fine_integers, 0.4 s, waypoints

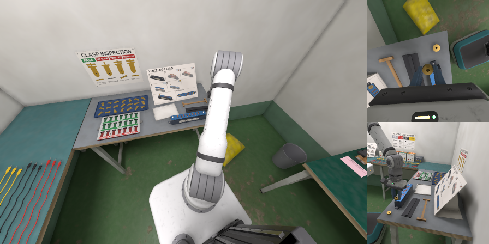R 538 -391 116, 0 0 -100, -93 36 0, 27. Camera -7 116 766, 57 -28 -77, -44 -90 0
53807,-39077,11645,-17805,25876,77,2689

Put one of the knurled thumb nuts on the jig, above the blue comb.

53646,-34502,12543,-26344,16962,159,2102
